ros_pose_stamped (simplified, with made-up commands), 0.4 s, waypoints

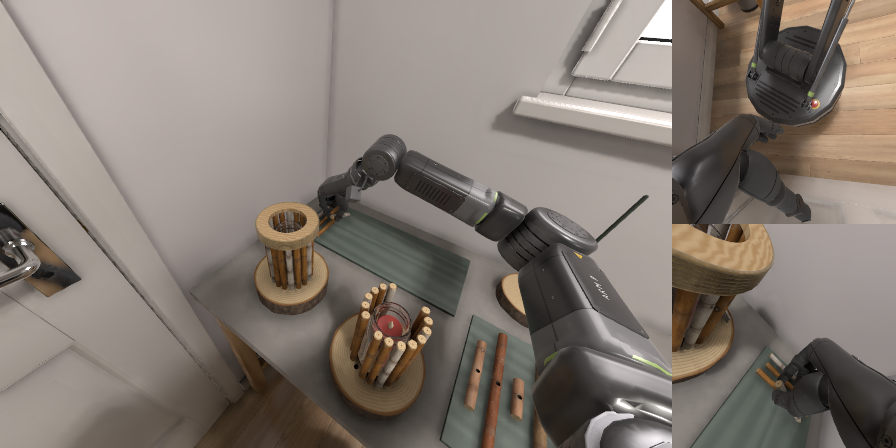R 597 -253 880, 8 -10 -99, 78 63 0, 1, tips 15 35 125, 16 59 126, 7 44 73, -10 41 64, -21 39 58. L 220 262 639, 16 45 -88, 38 79 48, 96, tips 15 12 123, 21 -106 124, 4 -106 125, -13 -107 122, -28 -104 102. Base. Head -24 32. Camera 159 -37 1270, 67 -35 -65, -40 -91 7
right_pose: {position: {x: 0.5968, y: -0.2533, z: 0.8798}, orientation: {x: 0.430, y: 0.900, z: -0.029, w: 0.057}}
right_gripper: {position: 0.0011}
right_thumb: {thumb_x: 0.0148, thumb_y: 0.0353, thumb_z: 0.1249}
right_index: {index_x: 0.0156, index_y: 0.0591, index_z: 0.1258}
right_middle: {middle_x: 0.0067, middle_y: 0.0435, middle_z: 0.0725}
right_ring: {ring_x: -0.0095, ring_y: 0.0407, ring_z: 0.0638}
right_little: {little_x: -0.0212, little_y: 0.0394, little_z: 0.0577}
left_pose: {position: {x: 0.2202, y: 0.2620, z: 0.6392}, orientation: {x: 0.207, y: 0.946, z: 0.247, w: 0.031}}
left_gripper: {position: 0.0960}
left_thumb: {thumb_x: 0.0151, thumb_y: 0.0120, thumb_z: 0.1231}
left_index: {index_x: 0.0211, index_y: -0.1057, index_z: 0.1242}
left_middle: {middle_x: 0.0040, middle_y: -0.1062, middle_z: 0.1253}
left_ring: {ring_x: -0.0125, ring_y: -0.1069, ring_z: 0.1215}
left_little: {little_x: -0.0281, little_y: -0.1044, little_z: 0.1022}
base: {forward: 0.0000, left: 0.0000, turn_left: 0.000}
head: {pan: -0.423, tilt: 0.558}

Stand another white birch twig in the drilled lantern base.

right_pose: {position: {x: 0.6108, y: -0.2786, z: 0.9107}, orientation: {x: 0.400, y: 0.884, z: -0.103, w: 0.219}}
right_gripper: {position: 0.0000}
right_thumb: {thumb_x: 0.0150, thumb_y: 0.0381, thumb_z: 0.1242}
right_index: {index_x: 0.0155, index_y: 0.0565, index_z: 0.1250}
right_middle: {middle_x: 0.0067, middle_y: 0.0435, middle_z: 0.0723}
right_ring: {ring_x: -0.0096, ring_y: 0.0408, ring_z: 0.0637}
right_little: {little_x: -0.0210, little_y: 0.0393, little_z: 0.0576}
left_pose: {position: {x: 0.2203, y: 0.2619, z: 0.6392}, orientation: {x: 0.207, y: 0.946, z: 0.247, w: 0.031}}
base: {forward: -0.0001, left: 0.0000, turn_left: 0.000}
